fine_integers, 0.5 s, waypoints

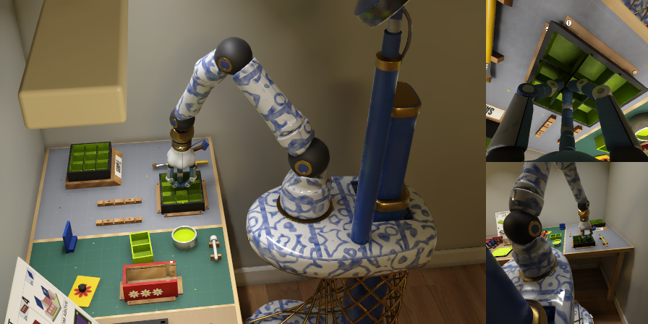R 404 -248 37, 7 -4 -100, -3 100 -4, 6, tips 0 -14 146, 8 6 146, -8 6 145. Base. Camera 423 1366 1331, -11 -79 -60, -99 13 1
40376,-24836,3740,-431,30747,-604,640,0,-1386,14560,817,582,14552,-798,551,14539,0,0,0

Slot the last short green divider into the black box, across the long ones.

40382,-24834,4400,-432,30746,-603,1183,0,-1413,14652,1120,684,14606,-1191,683,14634,19,4,5
